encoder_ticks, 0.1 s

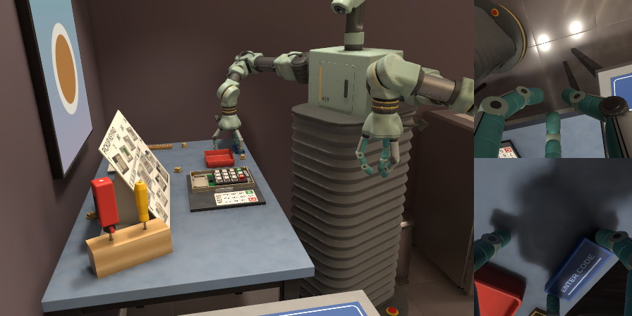R joints 64 90 -86 133 -131 88 43, 278 -416 876, 0 0 -100, -91 41 0, 107, tips 0 -62 147, 54 31 147, -53 31 147. L joints 82 78 -64 127 -130 134 81, 342 383 1049, 0 0 -100, 17 99 0, 25, tips 0 20 147, 18 -10 147, -18 -10 147. Torso joints 384. Base. Camera 1148 978 1446, -51 -79 -35, -83 55 -4
2772,3075,1075,3558,558,3047,2539,107,0,-62,147,54,31,147,-53,31,147,2978,2933,1324,3489,574,3567,2966,25,0,20,147,18,-10,147,-18,-10,147,384,0,0,2048

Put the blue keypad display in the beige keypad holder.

2772,3075,1075,3559,558,3047,2539,101,0,-58,147,53,30,147,-52,30,146,2978,2933,1324,3490,574,3567,2966,25,0,21,147,18,-10,147,-17,-10,147,384,0,0,2048
